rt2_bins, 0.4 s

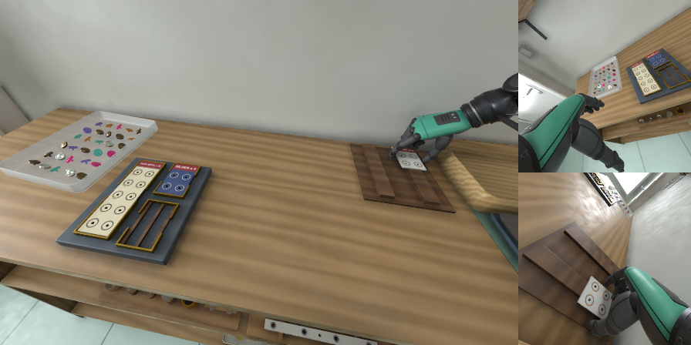R 607 -465 24, 17 -3 -98, 27 96 2, 49, tips 15 3 124, 15 90 126, 6 43 74, -10 40 66, -21 39 59. L 333 396 201, 0 0 -100, -100 0 0, 96, tips 15 12 123, 21 -106 124, 4 -106 125, -13 -107 122, -28 -104 102. Base. Head -6 26. Camera 222 -10 355, 72 -9 -69, -10 -99 3

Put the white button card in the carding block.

0 128 128 128 128 128 128 163 128 134 128 128 120 128 128 128 127 128 128 127 128 128 127 128 128 128 128 128 128 0 128 128 128 128 128 128 128 128 128 128 128 128 128 128 128 128 128 128 128 128
